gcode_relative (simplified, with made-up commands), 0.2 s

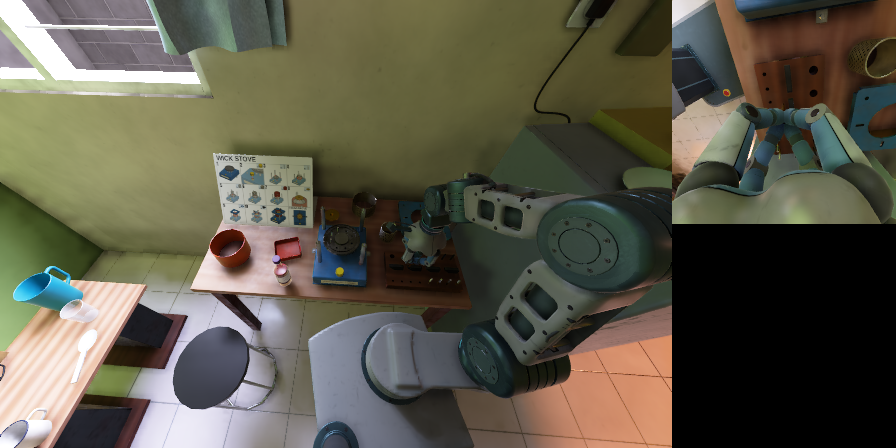R 318 -160 136, 0 -1 -100, 39 -92 0, 0, tips 0 -10 156, 10 0 157, 0 9 158, -9 0 157. Base. Head -11 52. Camera 13 149 770, 60 -12 -79, -19 -98 0

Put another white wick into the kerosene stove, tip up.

G91 G1 X31.7 Y28.5 Z13.6 A0.4 B-0.1 C-4.2 S0.0
